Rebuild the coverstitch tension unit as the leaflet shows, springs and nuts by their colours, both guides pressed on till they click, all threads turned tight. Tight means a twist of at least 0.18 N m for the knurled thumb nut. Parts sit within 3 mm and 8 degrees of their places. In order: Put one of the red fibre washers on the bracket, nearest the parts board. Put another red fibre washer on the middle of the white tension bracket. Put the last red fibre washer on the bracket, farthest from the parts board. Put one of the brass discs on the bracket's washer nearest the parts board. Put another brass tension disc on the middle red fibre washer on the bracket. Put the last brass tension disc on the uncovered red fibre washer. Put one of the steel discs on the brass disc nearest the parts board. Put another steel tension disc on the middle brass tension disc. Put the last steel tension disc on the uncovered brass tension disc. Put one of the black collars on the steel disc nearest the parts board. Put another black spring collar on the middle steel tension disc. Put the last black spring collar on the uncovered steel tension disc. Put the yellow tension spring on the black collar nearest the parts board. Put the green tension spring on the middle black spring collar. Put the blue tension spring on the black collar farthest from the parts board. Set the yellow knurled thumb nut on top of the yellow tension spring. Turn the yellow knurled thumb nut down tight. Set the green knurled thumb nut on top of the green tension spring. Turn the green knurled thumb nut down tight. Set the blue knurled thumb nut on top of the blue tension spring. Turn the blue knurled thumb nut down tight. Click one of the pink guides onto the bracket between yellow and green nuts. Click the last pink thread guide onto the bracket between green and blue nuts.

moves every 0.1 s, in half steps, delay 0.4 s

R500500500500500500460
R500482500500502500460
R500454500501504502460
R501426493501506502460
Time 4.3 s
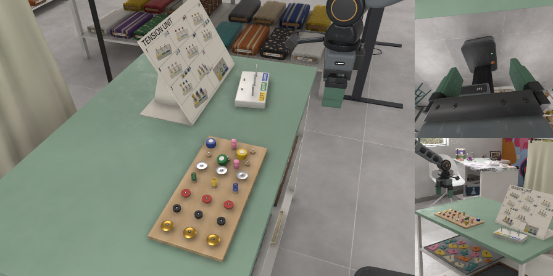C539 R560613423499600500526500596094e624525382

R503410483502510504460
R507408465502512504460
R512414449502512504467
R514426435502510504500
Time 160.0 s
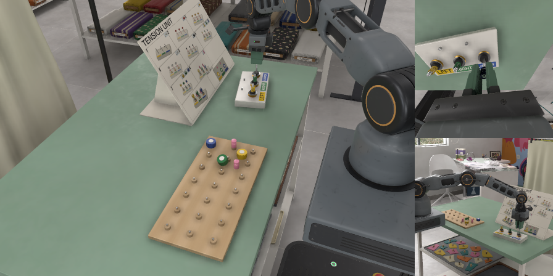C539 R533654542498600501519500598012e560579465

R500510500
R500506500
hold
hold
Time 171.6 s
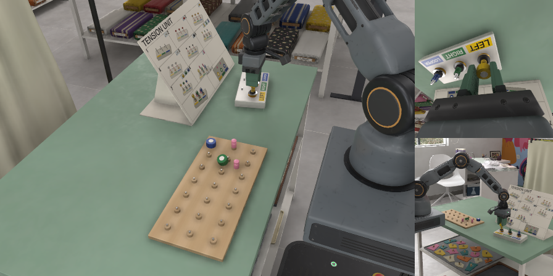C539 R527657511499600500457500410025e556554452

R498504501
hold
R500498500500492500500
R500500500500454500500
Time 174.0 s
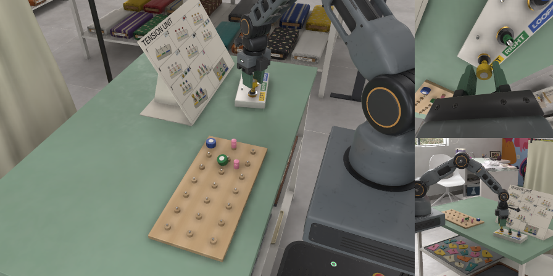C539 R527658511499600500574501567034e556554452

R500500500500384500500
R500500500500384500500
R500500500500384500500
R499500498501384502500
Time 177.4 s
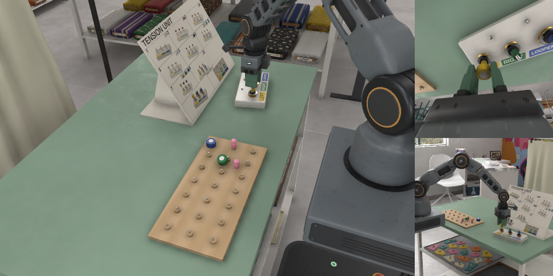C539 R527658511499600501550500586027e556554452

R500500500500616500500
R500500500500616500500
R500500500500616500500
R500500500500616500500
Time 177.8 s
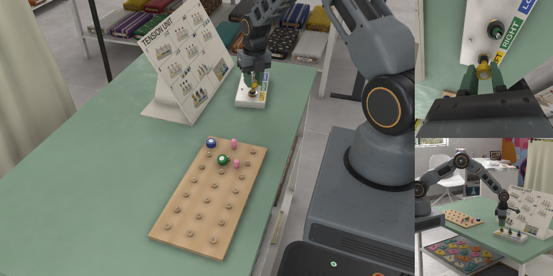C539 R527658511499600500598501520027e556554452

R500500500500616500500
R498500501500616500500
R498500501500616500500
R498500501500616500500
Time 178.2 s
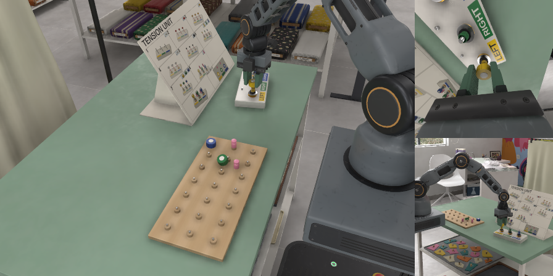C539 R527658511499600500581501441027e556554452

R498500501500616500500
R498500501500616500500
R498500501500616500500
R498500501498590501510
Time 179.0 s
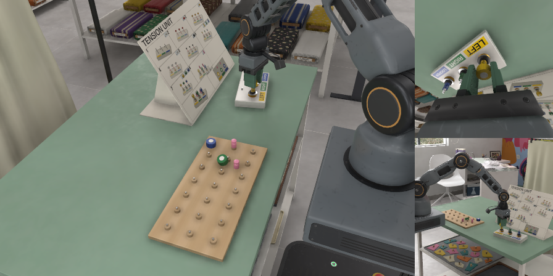C539 R527658511499600500433500426027e556554452

R502500499500430500500
R500500500500398500500
R500500500501386502500
R500500500501384502500
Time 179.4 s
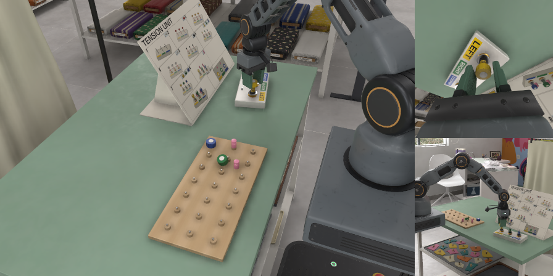C539 R526658511499600500420499441035e556555452

R500500500500384500500
R500500500500384500500
R500500500500384500500
R500498500501384502500
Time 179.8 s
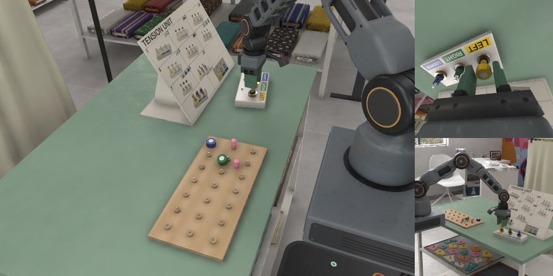C539 R526658511499600500470499405035e556555452

R500500500501384502500
R500500500500384500500
R500500500500384500500
R500500500500384500500
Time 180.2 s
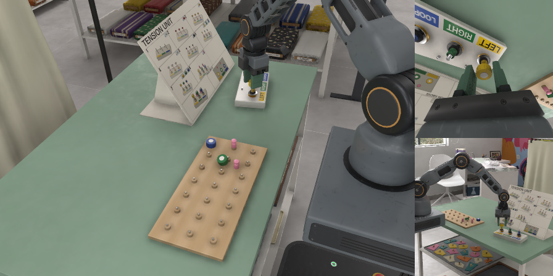C539 R527658511499600500550500414035e556555452

R500500500500386500500
R500500500500386500500
R500500500500384500500
R500500500501384502500
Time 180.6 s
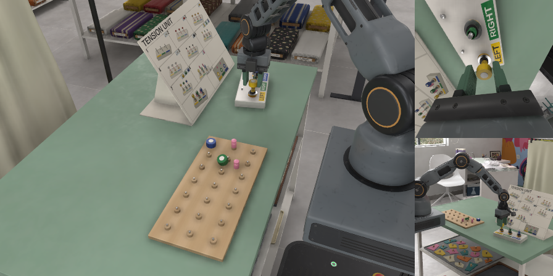C539 R526658511499600500598501479035e556555452

R500500500501384502500
R500500500500384500500
R500500500502384499500
R500500500500384500500
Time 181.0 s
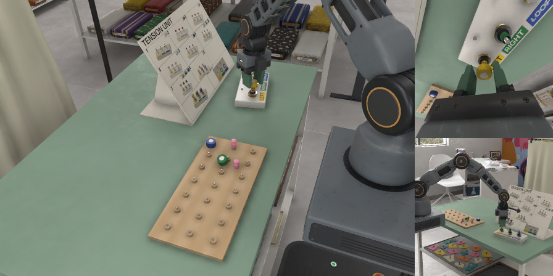C539 R527658511499600500581501558035e556555452

R500498500500384500500
R500500500500384500500
R500500500501384502500
R499500498501384502500
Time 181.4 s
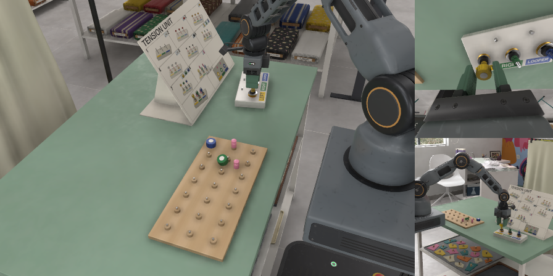C539 R527658511499600500511500599035e556555452

R500500500500384500500
R500500500500384500500
R500500500500384500500
R500500500501410502500
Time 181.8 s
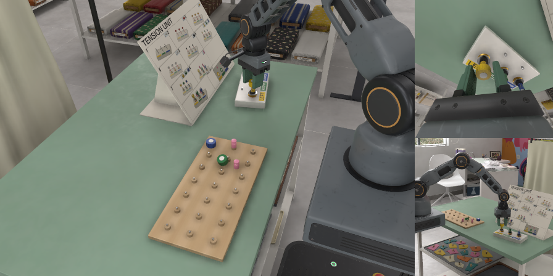C539 R527658511499600500442500581035e556555452

R500500500500454500500
hold
hold
hold
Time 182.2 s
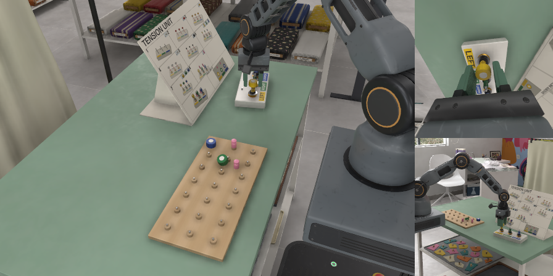C539 R527658511499600500400499501035e556555452

R500500500500500500487
hold
hold
hold
hold
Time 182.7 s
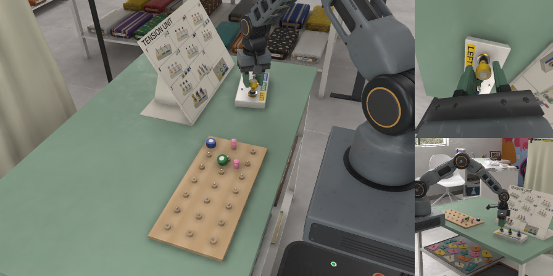C539 R527658511499600500402499481035e556555452

hold
R500500500501526502500
R497500499500570500500
R497500499500602500500
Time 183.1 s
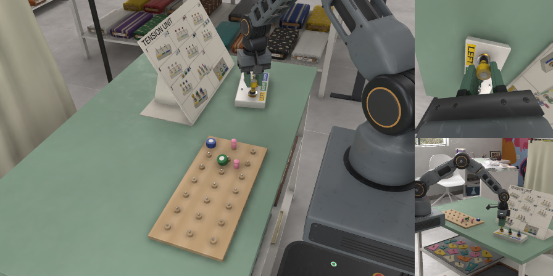C539 R527658511499600500402499481026e556555452

R497500499500614500500
R497500499500616500500
R497500499500616500500
R497500499500616500500
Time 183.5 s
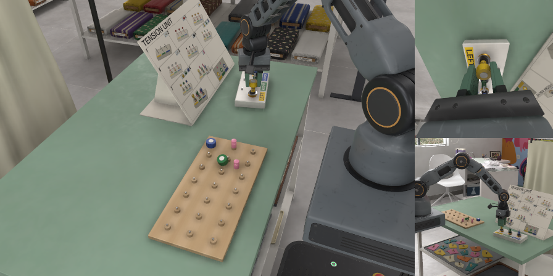C539 R527658511499600500400499503026e556555452

R497500499500616500500
R497500499500616500500
R497500499500616500500
R497500499500616500500
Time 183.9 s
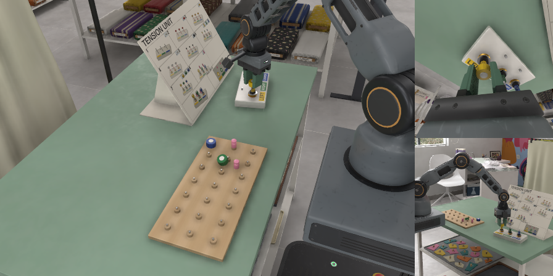C539 R527658511499600500442499582026e556555452

R497500499500616500500
R497500499500616500500
R497500499500616500500
R498500501500618500500
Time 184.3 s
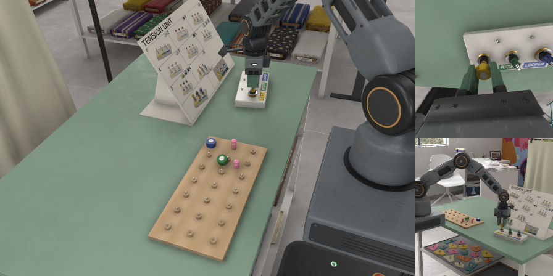C539 R527658511499600500522500598026e556555452

R498500501500618500500
R498500501500616500500
R498500501500616500500
R498500501500616500500
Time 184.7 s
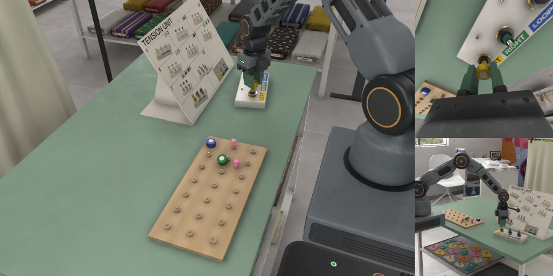C539 R527658511499600500581500558026e556555452

R500500500500616500500
R500500500500616500500
R500500500500616500500
R500500500500616500500
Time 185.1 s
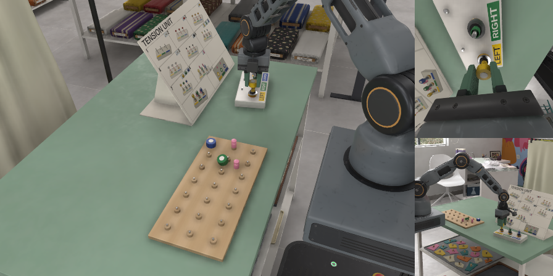C539 R527658511499600500595501469026e556555452

R500500500500616500500
R500500500500616500500
R500500500500616500500
R500500500500616500500
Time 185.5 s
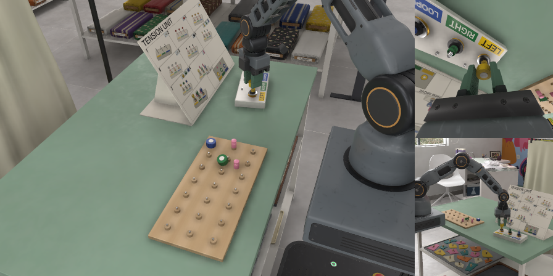C539 R527658511499600500550501413026e556555452

R500500500500616500500
R500500500500592500510
R500500500500548500508
hold
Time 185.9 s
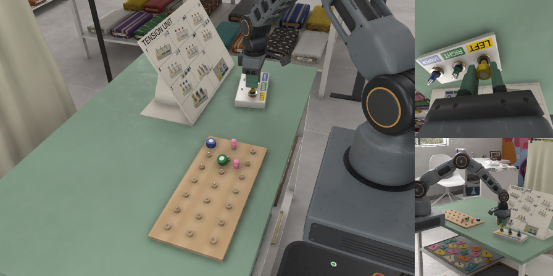C539 R527658511499600500460500408026e556555452

hold
hold
hold
R499500498500474500500
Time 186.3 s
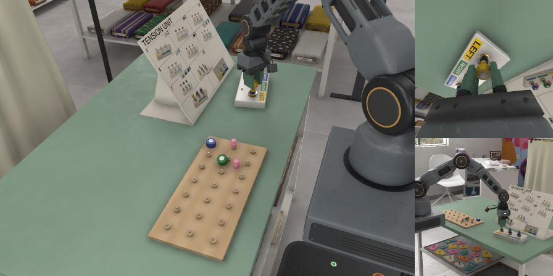C539 R527658511499600500420500441026e556555452

R499498498500430500500
R500498500500398500500
R500500500500386500500
R500502500500384500500
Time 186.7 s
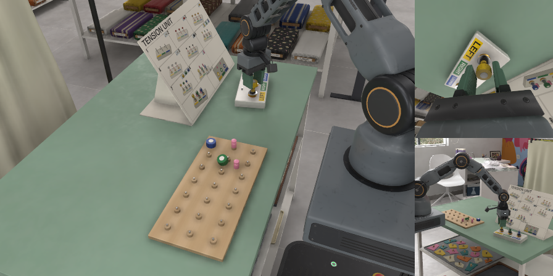C539 R527658511499600500420500440034e556555452

R500500500500384500500
R500500500500384500500
R500500500500384500500
R500500500498384501500
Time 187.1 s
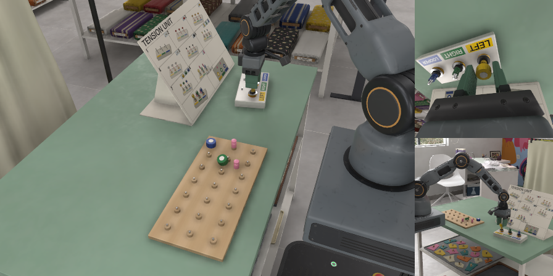C539 R527658511499600500469500405034e556554452

R500500500498384501500
R500500500500384500500
R500500500500384500500
R500498500500384500500
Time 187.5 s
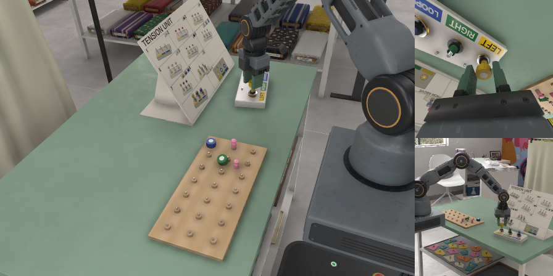C539 R527658511499600500559501419034e556555452

R500500500501384502500
R500500500501384502500
R500500500500386500500
R501500502500386500500
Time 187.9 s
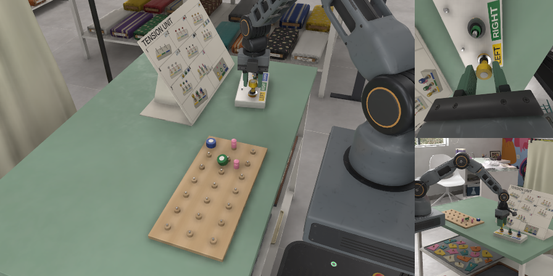C539 R526658511499600500599501490034e556555452

R500500500500384500500
R500500500500384500500
R500500500500384500500
R500500500501384502500
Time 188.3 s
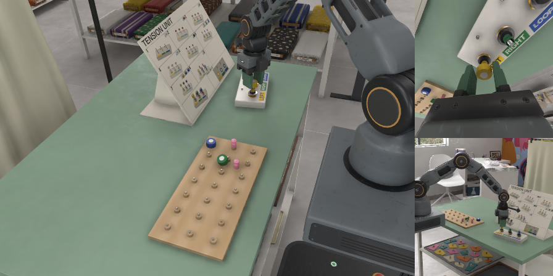C539 R527658511499600500575501566034e556555452

R500500500501384502500
R500498500502384499500
R500500500502384499500
R500500500500384500500
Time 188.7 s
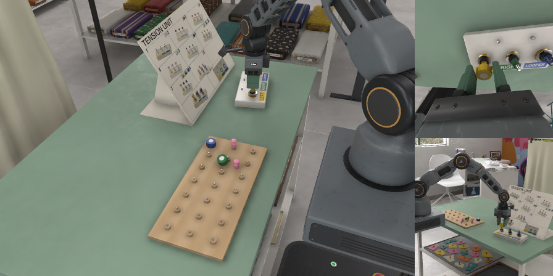C539 R527658511499600500501500600034e556555452

R500500500500384500500
R500500500500384500500
R500500500500384500500
R500500500500410500500
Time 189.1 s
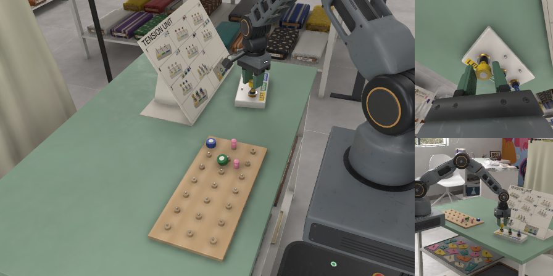C539 R527658511499600500426499568034e556555452

R500500500500454500500
hold
hold
R500500500500500500488
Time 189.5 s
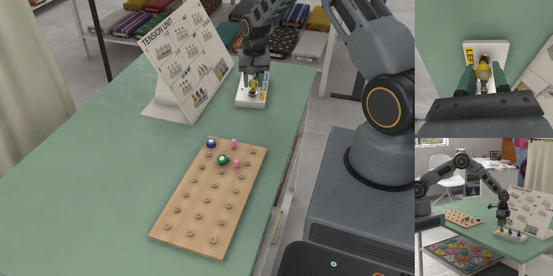C539 R527658511499600500400499492034e556555452

hold
hold
hold
hold
hold
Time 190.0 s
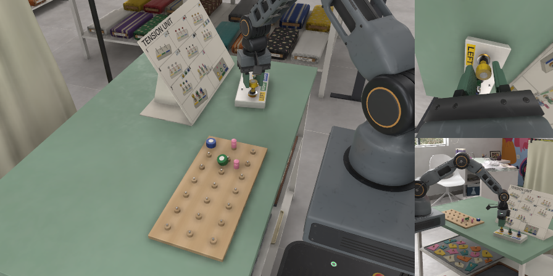C539 R527658511499600500402499481034e556555452

R500500500501508502500
R500500500501548502500
R500500500498590501500
R500500500498610501500
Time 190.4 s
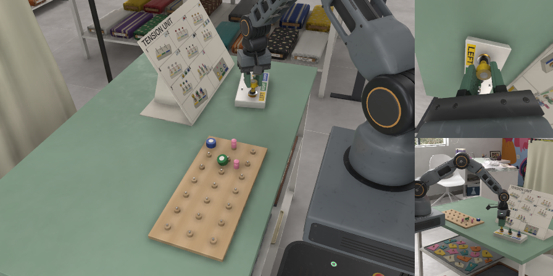C539 R527658511500600500402500481027e556555452

R500500500500614500500
R500500500500616500500
R500500500500616500500
R500500500500616500500
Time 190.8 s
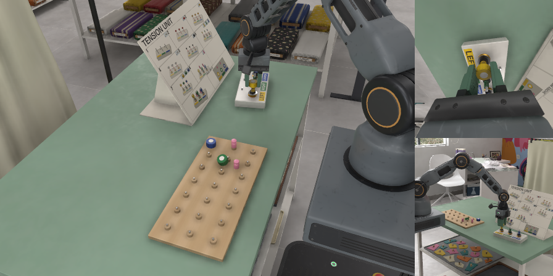C539 R527658511499600500403499523027e556555452

R500500500500616500500
R500500500500616500500
R500500500500616500500
R500500500500616500500
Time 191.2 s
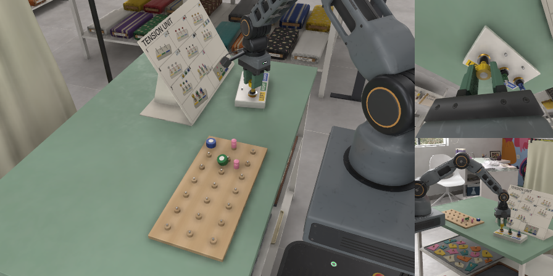C539 R527658511499600500451499587027e556555452

R500500500498616501500
R500500500498616501500
R500500500500616500500
R500500500499616498500
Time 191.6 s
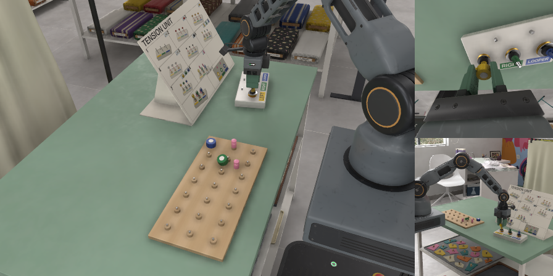C539 R527658511499600500532500595027e556555452

R500500500498616501500
R500500500500616500500
R500500500500616500500
R500500500500616500500
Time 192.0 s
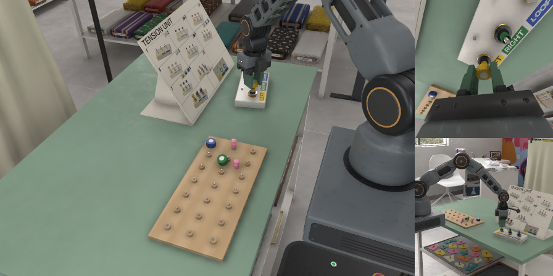C539 R527658511499600500592501540027e556555452

R500500500500616500500
R500500500500616500500
R500500500500616500500
R500500500500616500500
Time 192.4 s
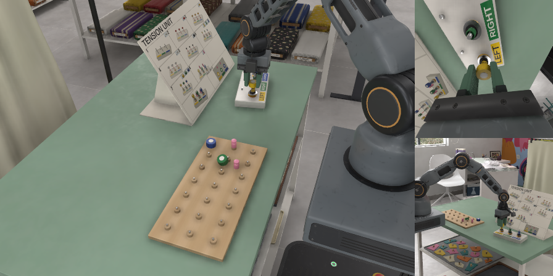C539 R527658511499600500591501459027e556555452

R500500500498616501500
R500500500498616501500
R500500500499616498500
R500500500499616498500
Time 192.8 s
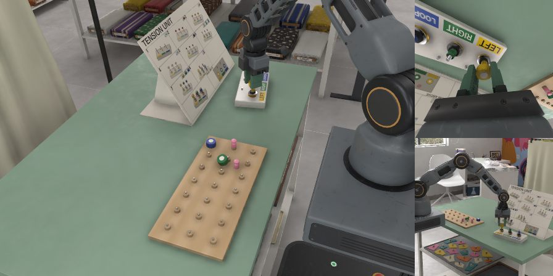C539 R527658511499600500541501409027e556555452

R500500500500608500510
R500500500500570500508
hold
R500500500500504500500
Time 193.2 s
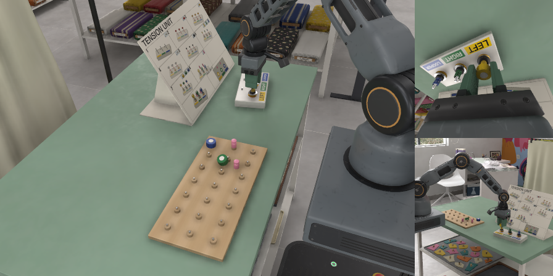C539 R527658511499600500451500413027e556555452

hold
hold
R500498500500492500500
R500498500500454500500
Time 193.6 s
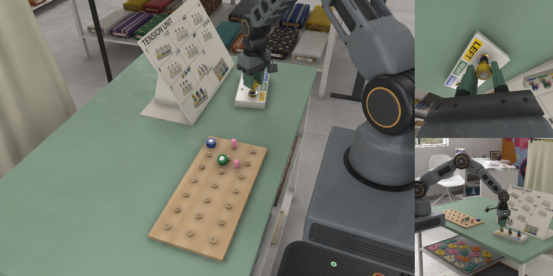C539 R527658511499600500420499440034e556555452

R500500500500412500500
R500500500500388500500
R500500500500384500500
R500500500500384500500
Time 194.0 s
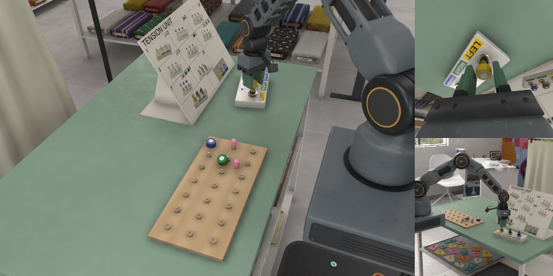C539 R527658511499600500423499436035e556555452

R499500498500384500500
R498500501500384500500
R500500500500384500500
R500500500500384500500
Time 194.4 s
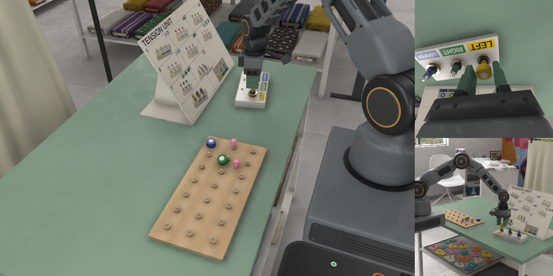C539 R527658511499600500490500400035e556555452

R500500500500384500500
R500500500500384500500
R500500500498384501500
R500500500498384501500
